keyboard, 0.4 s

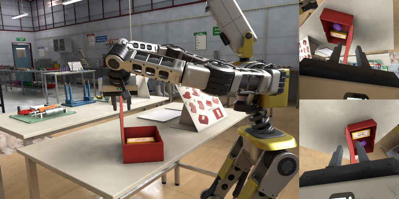R -139 144 1247, 2 97 -26, 100 0 9, 36. L -103 173 841, -5 82 57, -100 0 -8, 37. Base. Camera 432, -1 18 98, 100 3 0

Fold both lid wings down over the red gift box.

R> f26 L> f26 w1
